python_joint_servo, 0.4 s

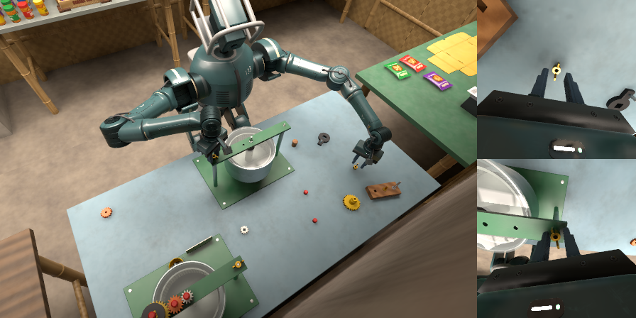R joints 118 60 -93 123 -67 100 44, 346 -228 241, 0 0 -100, 35 -94 0, 26. L joints 93 38 -114 46 -72 76 -63, 599 394 43, 0 0 -100, -93 -37 0, 32. Torso joints 256. Base. Camera 839 -469 1061, -45 32 -84, 53 85 5
right.servo_j([2.055, 1.045, -1.626, 2.147, -1.166, 1.737, 0.774])
right.gripper.move(0.026)
left.servo_j([1.631, 0.658, -1.997, 0.809, -1.262, 1.328, -1.094])
left.gripper.move(0.032)
torso.move(0.256)
base.move(0.000, 0.000, 0.000)

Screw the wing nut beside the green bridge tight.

right.servo_j([2.058, 1.043, -1.623, 2.149, -1.163, 1.740, 0.792])
right.gripper.move(0.040)
